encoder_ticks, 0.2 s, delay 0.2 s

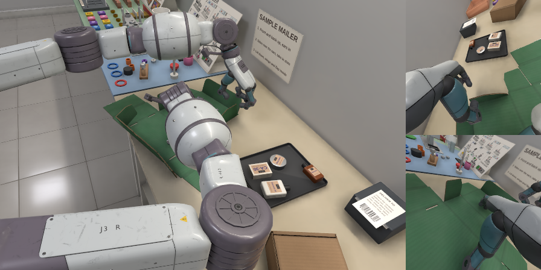R joints 121 36 -93 102 57 -55 55, 805 9 -2, -1 10 -99, 92 39 3, 119, tips 22 -45 129, 30 160 130, 6 161 131. L joints 124 5 -79 39 100 -74 -45, 965 -84 87, -3 13 -99, -24 96 14, 26, tips 24 -26 133, 25 -90 135, 9 -54 93. Torso joints 274. Base. Camera 285 -591 690, 53 51 -68, 73 -68 6
3420,2462,986,3214,2695,1426,2676,119,22,-45,129,30,160,130,6,161,131,3460,2101,1150,2488,3188,1210,1537,26,24,-26,133,25,-90,135,9,-54,93,274,0,0,2048

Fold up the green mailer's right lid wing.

3405,2466,983,3216,2664,1445,2689,119,19,-33,137,30,159,131,4,154,135,3460,2126,1160,2509,3189,1203,1534,26,24,-26,133,25,-90,135,9,-54,93,273,0,0,2048
